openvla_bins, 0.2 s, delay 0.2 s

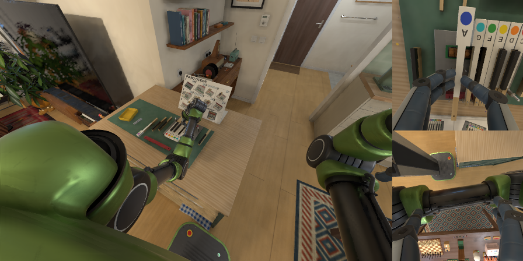R 297 128 175, 0 67 74, 50 -65 58, 126, tips 0 -75 146, 12 74 147, -12 74 147. L -52 -19 925, -2 65 76, -87 -39 31, 8, tips 0 14 144, 12 -11 147, -12 -11 146. Base. Head 30 48. Camera 1663, 0 -67 -75

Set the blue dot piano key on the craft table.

128 128 128 128 128 128 255 128 128 128 128 128 128 128 128 128 157 139 117 127 138 139 0 128 128 128 128 128 128 128 128 128 128 128 128 128 128
